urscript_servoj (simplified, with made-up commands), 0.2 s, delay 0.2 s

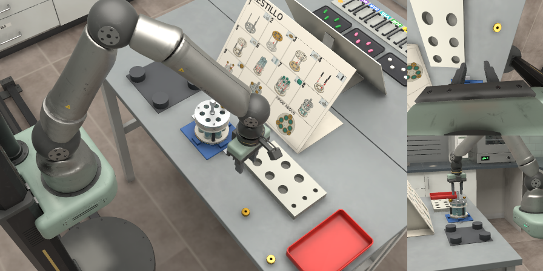R joints 20 25 -22 109 12 49 34, 420 -291 951, 0 0 -100, -99 -13 0, 40. Torso joints 506. Base. Camera -67 -767 2004, 35 47 -81, 81 -59 0
servoj([0.3513, 0.4377, -0.3753, 1.8956, 0.2123, 0.8497, 0.5996])
rq_move(161)
set_torso([0.506])
set_base([0.000, 0.000, 0.0000])

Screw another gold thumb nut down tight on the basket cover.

servoj([0.6549, 0.4999, -0.1991, 1.8852, 0.1354, 0.7748, -0.2854])
